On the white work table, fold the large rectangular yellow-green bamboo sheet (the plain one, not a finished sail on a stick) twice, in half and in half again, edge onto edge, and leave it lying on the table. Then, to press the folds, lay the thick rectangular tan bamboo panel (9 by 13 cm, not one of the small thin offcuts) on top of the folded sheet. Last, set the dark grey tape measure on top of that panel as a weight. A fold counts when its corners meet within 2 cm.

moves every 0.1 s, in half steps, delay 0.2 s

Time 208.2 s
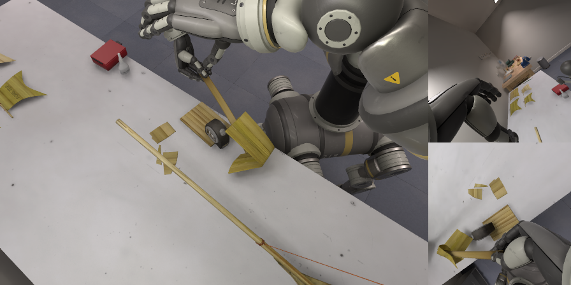C560 R493640380577518438471596493000t513534604i518543605m503541605r490538602l477540592e500639476 L489563325460589520580545461066t512500604i518421605m504422606r489421602l477420590e588570276

hold
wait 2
R504498496506502500500
R508494494516504500500
R512484486524504500500
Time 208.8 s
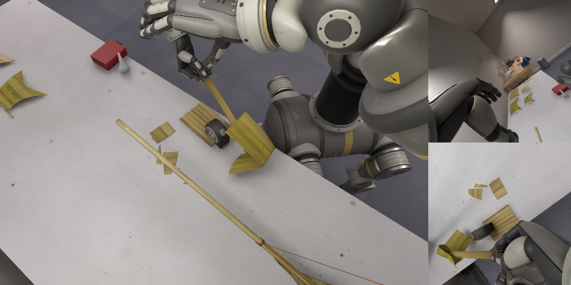C560 R494640380576520438471596496000t513534604i518543605m503541605r490538602l477540592e499639475 L489563325460589520580545461066t512500604i518421605m504422606r489421602l477420590e588570276

R516476480528504502500
R516472478528502504500
R516470476526502504500
R516470474524502504500e466446458
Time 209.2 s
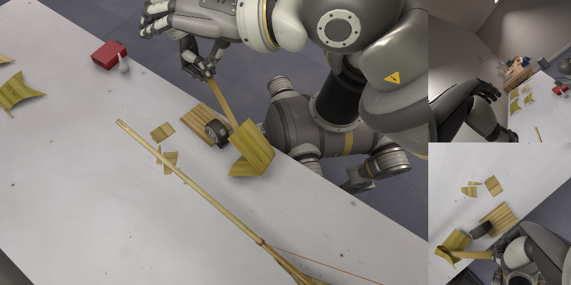C560 R497636376574532441470594514000t513534604i518543605m503542605r490538602l477540592e493632468 L490563325460589520580545461066t512500604i518421605m504422606r489421602l477420590e588570276

R516470474524502506500e464432462
R518472472524502508500e468428462
R520474470522502508500e472428458
R518474472520502510500e476426456
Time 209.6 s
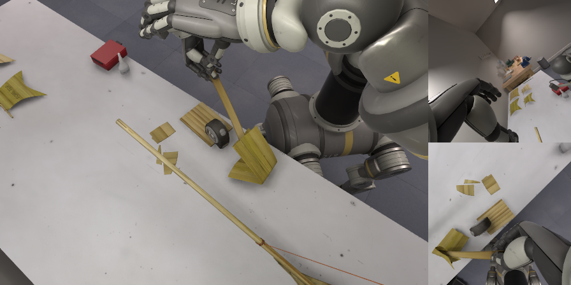C560 R500630370572546447467589532000t513534604i518543605m503542605r490538602l477540592e485619459 L490563325460589520580545461066t512500604i518421605m504422606r489421602l477420590e588570276

R516476472520502510500e482428456
R516478474518502508500e490436456
R514482480516502506500e496450464
R508490490508500504500e498472480
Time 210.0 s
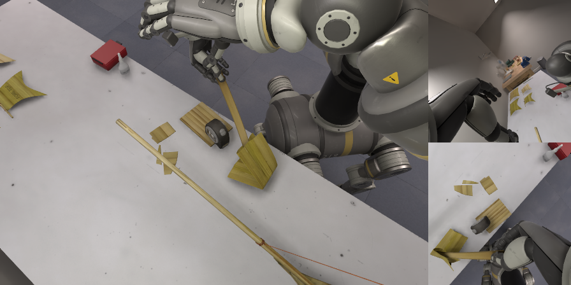C560 R504625364567558454461580545000t513534604i518543605m503542605r490538602l477540592e481603449 L489563325460589520580545461066t512500604i518421605m504422606r489421602l477420590e588570276

hold
R498500500500500500500
hold
hold
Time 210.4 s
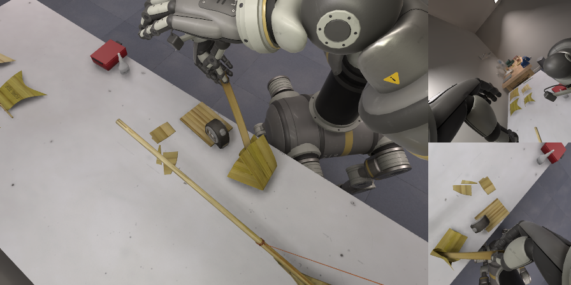C560 R505624363566561456460578549000t513534604i518543605m503542605r490538602l477540592e481600446 L489563325460589520580545461066t512500604i518421605m504422606r489421602l477420590e588570276

R504492504500500502500
R508486506e498478508
R512480506498502504500e496466510
R514478506498502506500e498464510
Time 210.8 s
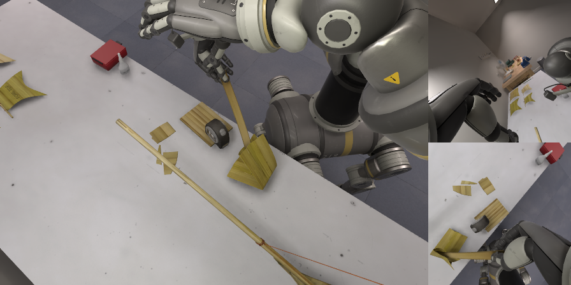C560 R506622364566562456460577549000t513534604i518543605m503542605r490538602l477540592e481598447 L489563325460589520580545461066t512500604i518421605m504422606r489421602l477420590e588570276

R514478506498502506500e498466508
R512476508498502504500e498466510
R508476510498502502500e500470512
R506476510498504500500e500472514
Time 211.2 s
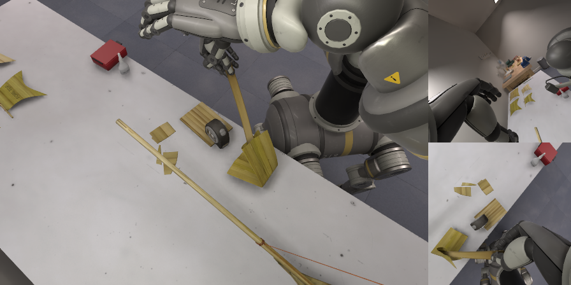C560 R509618365562564454457576548000t513534604i518543605m503542605r490538602l477540592e480590449 L490563325460589520580545461066t512500604i518421605m504422606r489421602l477420590e588570276

R506476510498504498500e500478514
R504476514498504498500e500486516
R500470522494506498500
R500466530494508498500
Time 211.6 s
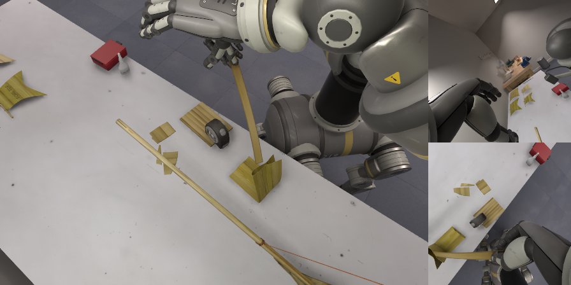C560 R510611368561562451459578548000t513534604i518543605m503542605r490538602l477540592e481585453 L489563325460589520580545461066t512500604i518421605m504422606r489421602l477420590e588570276

R500468530494506498500
R500476522494504498500
R500488512
hold
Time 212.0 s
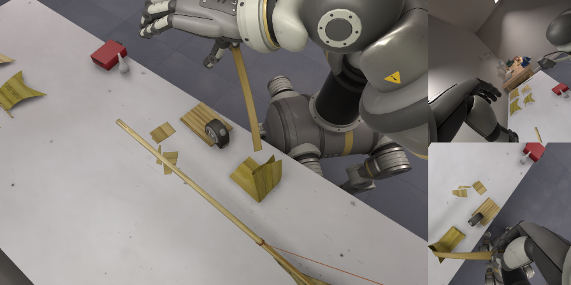C560 R510606373559559446462580546000t513534604i518543605m503542605r490538602l477540592e481584460 L490563325460589520580545461066t512500604i518421605m504422606r489421602l477420590e588570276

hold
hold
R498506498494498498500
R498512498486496498500
R498520498476492496500
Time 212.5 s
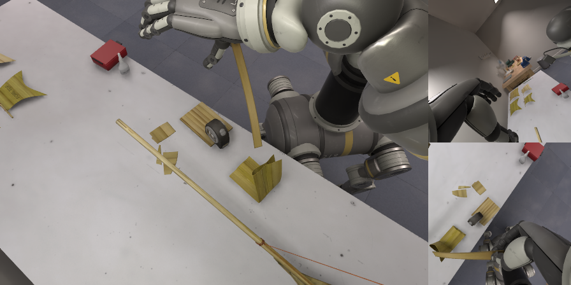C560 R510605373560558445463581545000t513534604i518543605m503542605r490538602l477540592e481585461 L490563325460589520580545461066t512500604i518421605m504422606r489421602l477420590e588570276

R498526496468488494500
R498530494464488494500
R498530494464488496500
R496528494464490496500t504532480
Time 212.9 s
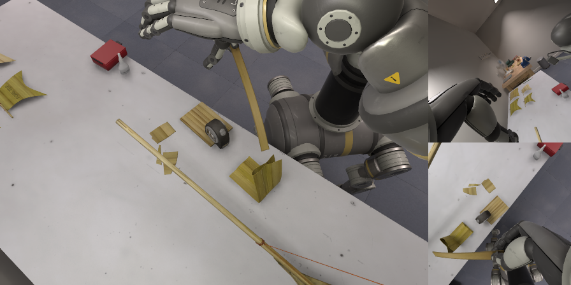C560 R509610372566543438463590523000t513534604i518543605m503542605r490538602l477540592e482596468 L489563325460589520580545461066t512500604i518421605m504422606r489421602l477420590e588570276

R496528496464490498500
R494528496464492502500
R492526496464494504500
R490524498464496506500
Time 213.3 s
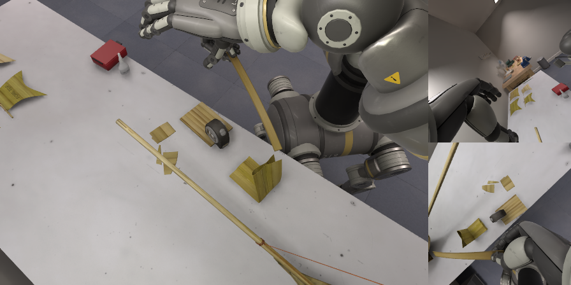C560 R509615371571527435463593498000t513534604i518543605m503542605r490538602l477540592e486611476 L489563325460589520580545461066t512500604i518421605m504422606r489421602l477420590e588570276

R490524498464498510500
R490524500466498512500
R488524500466500512500
R486524502466502516500
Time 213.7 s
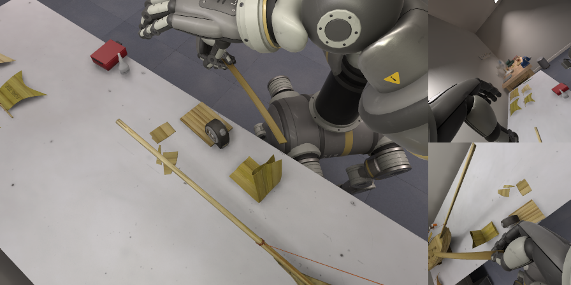C560 R507620370572513431458586472000t513534604i518543605m503542605r490538602l477540592e492623483 L489563325460589520580545461066t512500604i518421605m504422606r489421602l477420590e588570276

R486522502468504518500
R484520504470504520500
R482522506472506522500
R482522506472508524500e534526526
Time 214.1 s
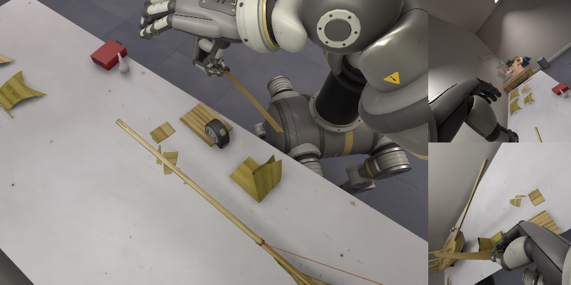C560 R503625371569504428445568451000t513534604i518543605m503542605r490538602l477540592e500632488 L490563325460589520580545461066t512500604i518421605m504422606r489421602l477420590e588570276

R482520508474510524500
R480520508476512526500
R480520510478512528500
R480518512480512528500
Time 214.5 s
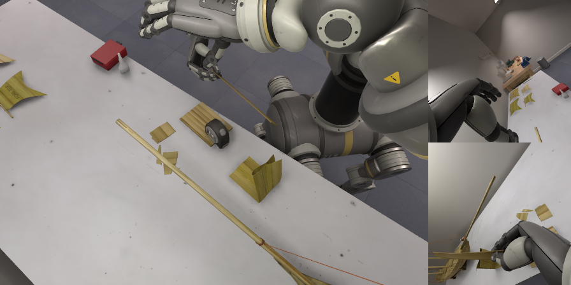C560 R499629372564502423432549445000t513534604i518543605m503542605r490538602l477540592e508638493 L490563325460589520580545461066t512500604i518421605m504422606r489421602l477420590e588570276

R480518512482514528500
R478520512484514530500
R478520512486514530500
R480518514486516530500
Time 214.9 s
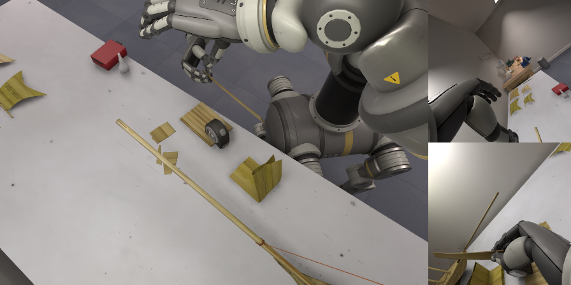C560 R494634375554505416417521448000t513534604i518543605m503542605r490538602l477540592e515642497 L490563325460589520580545461066t512500604i518421605m504422606r489421602l477420590e588570276

R480518516486516530500
R480518516490518530500
R478518516492518532500
R480516516492518532500
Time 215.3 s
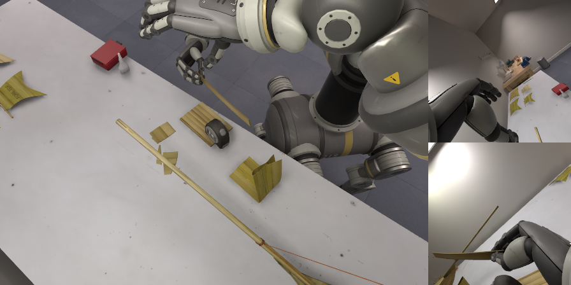C560 R489638378542509410409496458000t513534604i518543605m503542605r490538602l477540592e520645500 L489563325460589520580545461066t512500604i518421605m504422606r489421602l477420590e588570276

R480516518494518532500
R482518518496518530500
R480518518496520530500
R480518518496520532500
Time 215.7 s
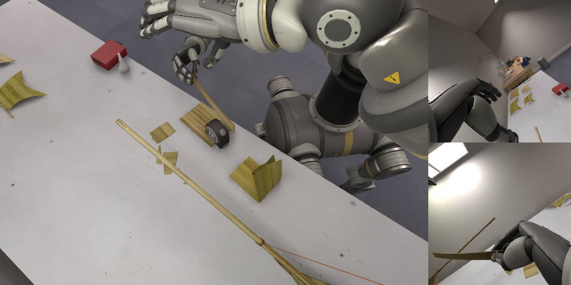C560 R484642382527513404409472471000t513534604i518543605m503542605r490538602l477540592e525647501 L490563325460589520580545461066t512500604i518421605m504422606r489421602l477420590e588570276

R480516518498520532500
R482516520500520530500
R484516520500520530500
R484516520502522530500
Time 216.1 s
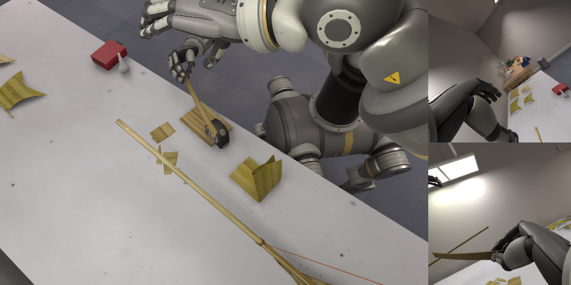C560 R480646385510516402414453483000t513534604i518542605m503542605r490538602l477540592e531651501 L489563325460589520580545461066t512500604i518421605m504422606r489421602l477420590e588570276

R484516520502522530500
R484516520502522530500
R484516520502522530500
R484514522504522530500
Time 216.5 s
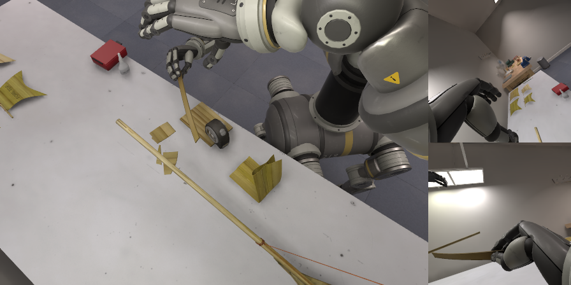C560 R476649390490517402425434496000t513534604i518542605m503542605r490538602l477540592e538655500 L490563325460589520580545461066t512500604i518421605m504422606r489421602l477420590e588570276

R486514522504522528500
R488514522504522528500
R488514522506524528500
R488512522506524528500
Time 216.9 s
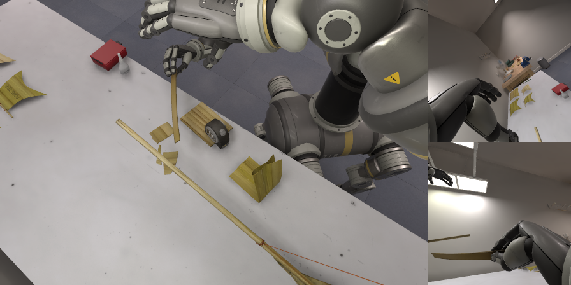C560 R472652395470516406442419505000t513534604i518542605m503542605r490538602l477540592e543658498 L490563325460589520580545461066t512500604i518421605m504422606r489421602l477420590e588570276

R490512522506524528500
R490514522506524528500
R490512522506524528500
R492512522506524526500
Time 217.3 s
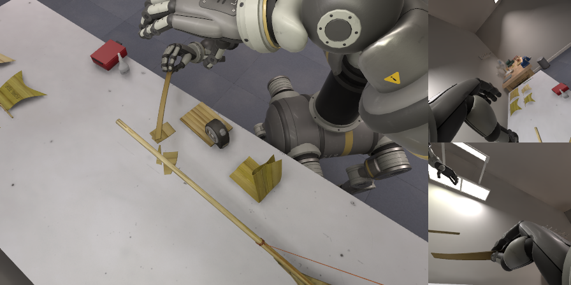C560 R469655400451512414462408509000t513534604i518542605m503542605r490538602l477540592e548662495 L489563325460589520580545461066t512500604i518421605m504422606r489421602l477420590e588570276

R492512522506524526500
R494512522506526526500
R494512522508526526500
R496512520508526526500
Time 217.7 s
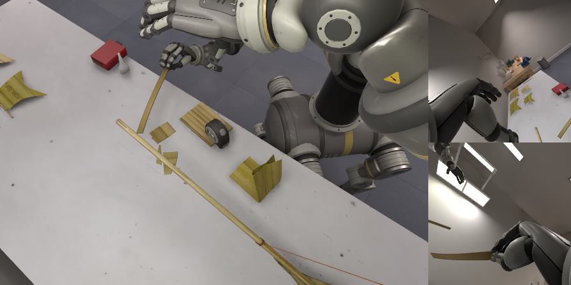C560 R466657406434504425483402509000t513534604i518542605m503542605r490538602l477540592e551664491 L490563325460589520580545461066t512500604i518421605m504422606r489421602l477420590e588570276

R498512520506526524500
R500512522506526524500
R498510522508526526500
R498512520508526524500
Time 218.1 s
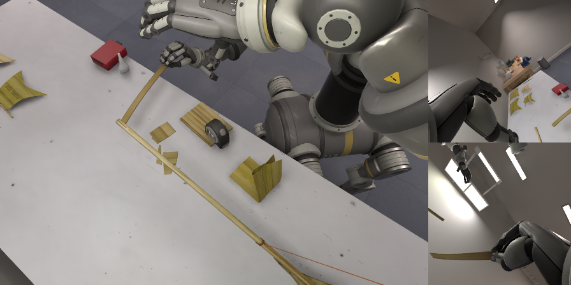C560 R465660412419492442507400504000t513534604i518543605m503542605r490538602l477540592e555667486 L490563325460589520580545461066t512500604i518421605m504422606r489421602l477420590e588570276

R498514520506526524500
R494526512506522520500
R488538504504516514500
R488538496502508506500t504532481i497475484m502486491
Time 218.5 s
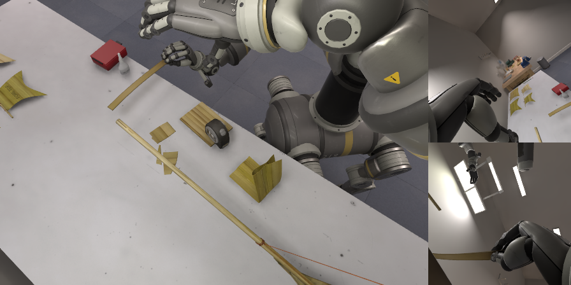C560 R465662416412481456523403496000t513534604i518543605m503542605r490538602l477540592e555669481 L490563325460589520580545461066t512500604i518421605m504422606r489421602l477420590e588570276

R490528492
R494516496500500500500
hold
hold
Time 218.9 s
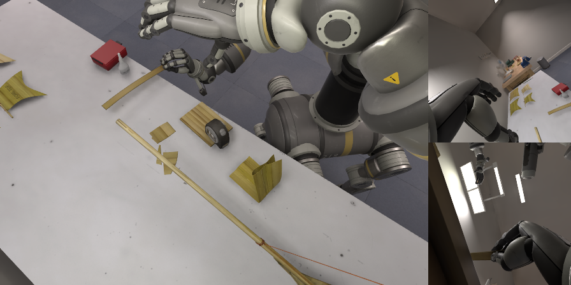C560 R462669415411478460527404493000t513534604i518542605m503542605r490538602l477540592e553671476 L489563325460589520580545461066t512500604i518421605m504422606r489421602l477420590e588570276

hold
R500506500502502498500
R500516500502506494500
R500520500502506492500
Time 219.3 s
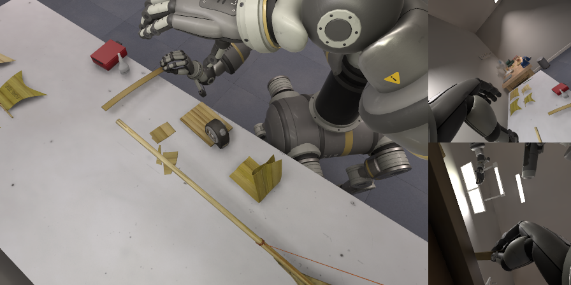C560 R462670415411478460527404493000t513534604i518542605m503542605r490538602l477540592e553671476 L490563325460589520580545461066t512500604i518421605m504422606r489421602l477420590e588570276

R500522500504506492500e506500498
R500522500504508492500e506500498
R500518500502506494500t502525487i498481489m502489493
R500512500502502496500t500509497i499493497m501496498
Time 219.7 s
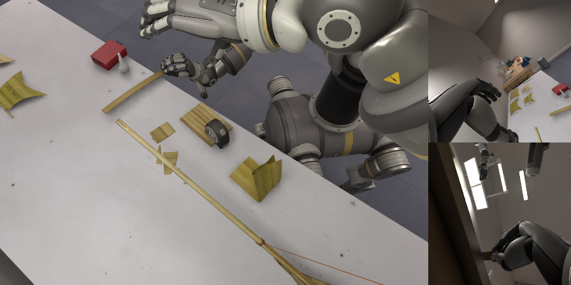C560 R462674415408484464521403490000t513534604i518542605m503542605r490538602l477540592e554671475 L489563325460589520580545461066t512500604i518421605m504422606r489421602l477420590e588570276

Rt500499500i500501500m500501500
Rr500501500l500501500
Ri500501500m500501500r500502500l500502500
Rt500500499
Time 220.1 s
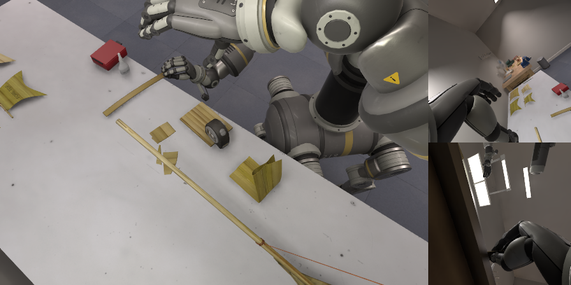C560 R462677416407487466518402488000t513532604i518544605m503543606r490538602l477540592e555671475 L489563325460589520580545461066t512500604i518421605m504422606r489421602l477420590e588570276

Rt500498499i500502499m500503499r500504500l500504500
Rt500493500i500507499m500509499r500510501l500508500
Rt500488501i500511500m500512500r500513501l499514500
Rt500489501i500512501m500513501r500514500l500514500
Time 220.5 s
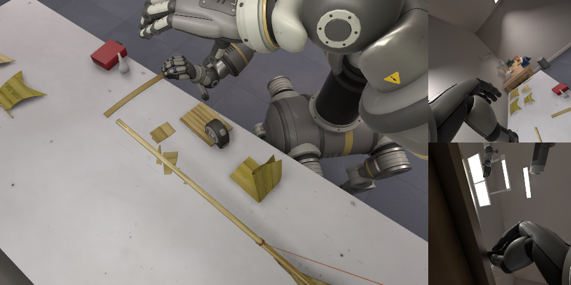C560 R462677415407487466518402488008t513528603i518549604m503549605r490545603l477546592e555671475 L489563325460589520580545461066t512500604i518421605m504422606r489421602l477420590e588570276

Rt500494501r500508499
Rm501504500r500508499l501507500
hold
Rr500503500
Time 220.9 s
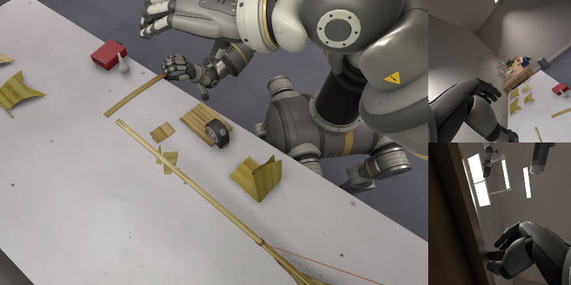C560 R462677415407487466518402488026t513519605i518558605m503559606r490556602l477558592e555671475 L489563325460589520580545461066t512500604i518421605m504422606r489421602l477420590e588570276

hold
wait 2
R508500508
R518500518
R524500526
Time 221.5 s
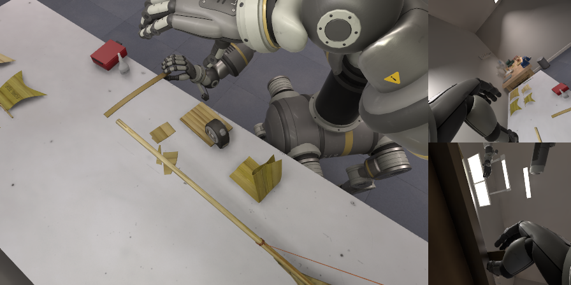C560 R462676416407487466518402489027t513520605i518558605m504559605r490559602l477561592e556671475 L489563325460589520580545461066t512500604i518421605m504422606r489421602l477420590e588570276

R528498528500500498500
R528494526500498488500
R526490522502492478500
R520486516504488472500
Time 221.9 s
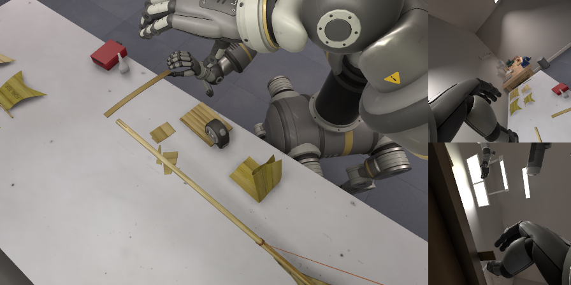C560 R468676422407491465514402488027t513520605i518558605m504559605r490559602l477561592e562669481 L489563325460589520580545461066t512500604i518421605m504422606r489421602l477420590e588570276

R514484510504488468500
R510484506504488468500
R510484506506486468500
R508482508508486468500
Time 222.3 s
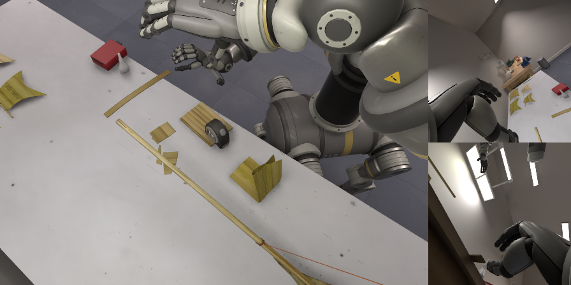C560 R472674424410510458495401487027t513520605i518558605m504559605r490559602l477561592e570664492 L489563325460589520580545461066t512500604i518421605m504422606r489421602l477420590e588570276

R508480506512486468500
R508480506516484472500 L500500500
R506480506518482474500
R504480506520482476500
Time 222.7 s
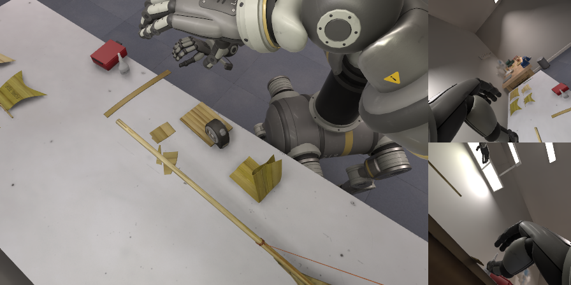C560 R474671425420534450473406478027t513520605i518559605m504559605r490559602l477561592e572658502 L490563325460589520580545461066t512500604i518421605m504422606r489421602l477420590e588570276

R502480504522482476500
R500480502524482478500
R496482498526484482500
R490484494530486486500
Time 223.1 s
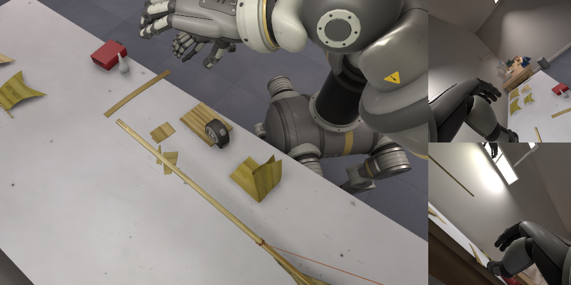C560 R475667426436556447461418459027t513520605i518559605m504559605r490559602l477561592e568650511 L490563325460589520580545461066t512500604i518421605m504422606r489421602l477420590e588570276

R488484492532486488500
R488484490532486488500
R488486488532486490500
R488486488532486490500
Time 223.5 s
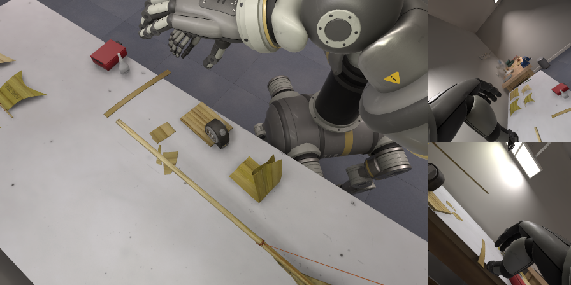C560 R474664425449574456458434438027t513520605i518559605m504559605r490559602l477561592e559647514 L489563325460589520580545461066t512500604i518421605m504422606r489421602l477420590e588570276

R488486488532486490500e432488497
R486486488534486490500
R482486484534486490500
R474488476532488492500
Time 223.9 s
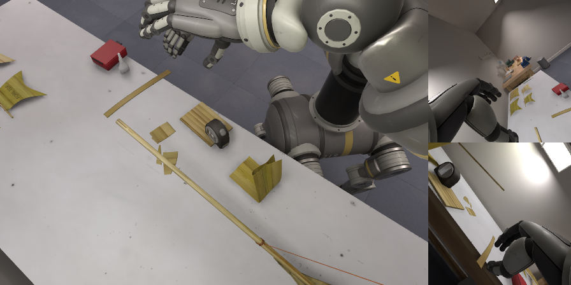C560 R471661423459586471462455420027t513520605i518559605m504559605r490559602l477561592e544645514 L489563325460589520580545461066t512500604i518421605m504422606r489421602l477420590e588570276

R466490468532488492500
R456492458532486490500
R450492455532486490500
R460492460526490494500
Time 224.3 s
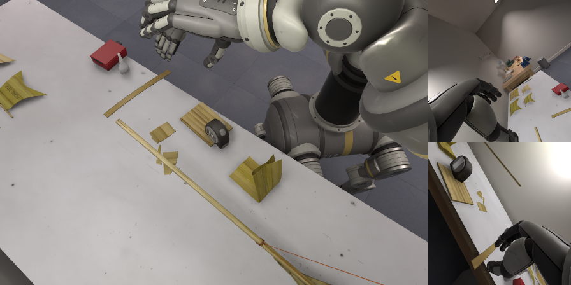C560 R465659417467594490468479408027t513520605i518559605m504559605r490559602l477561592e524644504 L490563325459589520580545461066t512500604i518421605m504422606r489421602l477420590e588570276

R474494474516494496500
R486498488
R496500496502500500500
hold
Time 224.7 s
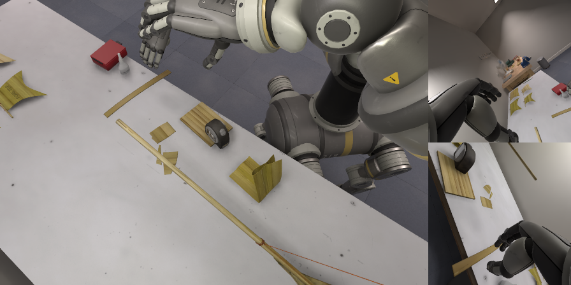C560 R457658411472596503474496404027t513520605i518559605m504559605r490559602l477561592e512643494 L489563325460589520580545461066t512500604i518421605m504422606r489421602l477420590e588570276

R500498500
hold
hold
Rt503502500i500504500
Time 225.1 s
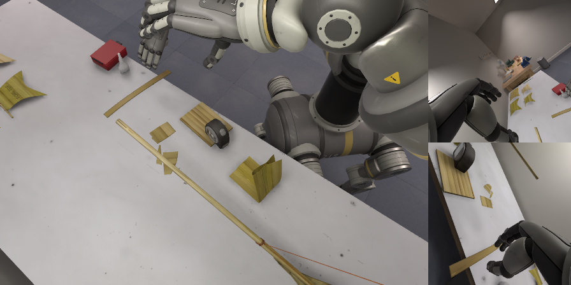C560 R457658410472596504473496404027t513520605i518559605m504559605r490559602l477561592e512643494 L489563325460589520580545461066t512500604i518421605m504422606r489421602l477420590e588570276

Rt523512498i501519500m500510502r500505501l500501500
Rt539529488i503539494m499536501r499521502l497508500
Rt540544474i504553480m500554492r497539497l494518497
Rt519552463i503539480m500553482r496548486l491532487
Rt498543466i502522484m501532483r497541479l493532482
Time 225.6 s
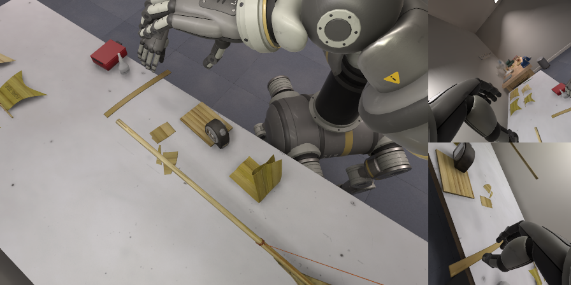C560 R457658410472596504473496404035t543536600i519586604m503581609r489572604l476565592e512643494 L489563325460589520580545461066t512500604i518421605m504422606r489421602l477420590e588570276

Rt492525480l496521487
Rt495509492i499500500m500502498l499508494
Rt498494505i495481515m499486509r500496503l499500500
Rt493481512i492454523m499441511r502459517l502481511
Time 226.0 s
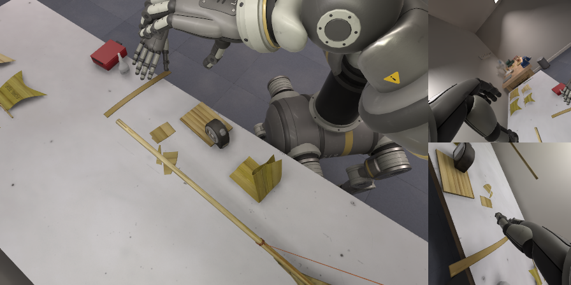C560 R457658410472596504473496404023t552584563i522618585m504623591r485619585l467599576e512643494 L489563325460589520580545461066t512500604i518421605m504422606r489421602l477420590e588570276

Rt483470511i494433517m501419484r505424501l508451508
Rt473464501i498442506m502434465r506424469l513437483
Rt475471495i500465498m502469461r504454459l511454466
Rt482480494
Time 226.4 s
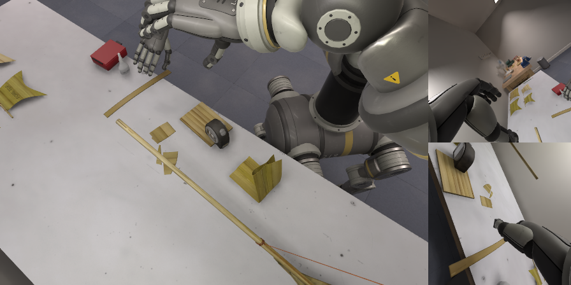C560 R457658410472596504473496404000t536558574i514555608m504544583r490547588l474551584e512643494 L489563325460589520580545461066t512500604i518421605m504422606r489421602l477420590e588570276

Rt491490498i500494498l503497486
Rt496496497r500499495l501500495
R496504496i500498500m500500499r500500496l500500497
R486510490t499499498i500499500r500501496
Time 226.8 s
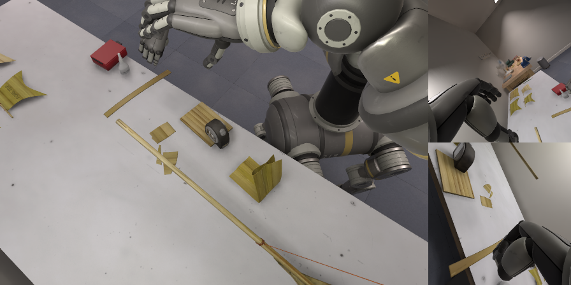C560 R457658410472596504473496404000t519538570i514541605m505536563r492533560l481532553e512643494 L489563325460589520580545461066t512500604i518421605m504422606r489421602l477420590e588570276

R470522478i500500501r500501498
R454534464
R448540461
R454538466
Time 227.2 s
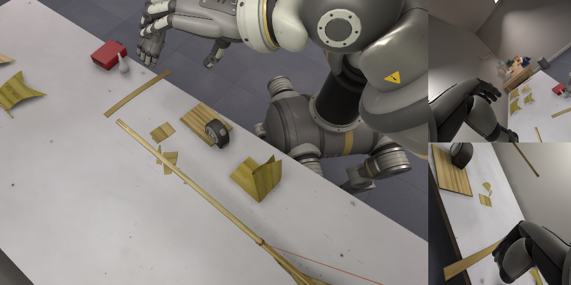C560 R453661407472596504473496404000t518537568i515540604m505537563r492534556l481533551e510644488 L490563325460589520580545461066t512500604i518421605m504422606r489421602l477420590e588570276

R468534476
R484532486
R494530496
R500526500
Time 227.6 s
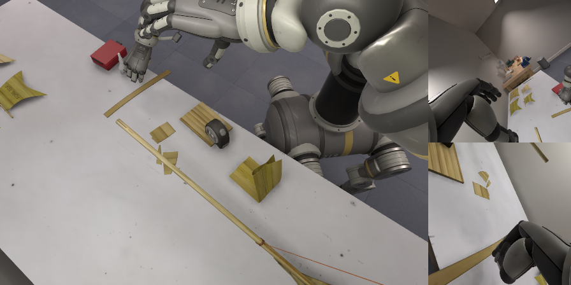C560 R444669401472596504473496404000t518537567i515540604m505537563r492534556l481533551e507646481 L489563325460589520580545461066t512500604i518421605m504422606r489421602l477420590e588570276

R500518500
hold
R494502498
R484502492
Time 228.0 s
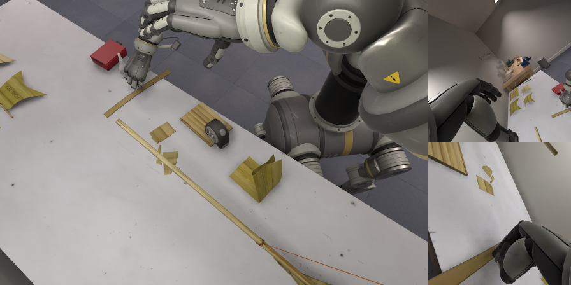C560 R443674400472596504474496404000t518537567i515539604m505537563r492534556l481533551e508647480 L490563325460589520580545461066t512500604i518421605m504422606r489421602l477420590e588570276

R472502486
R462502480
R456502478
R454502478
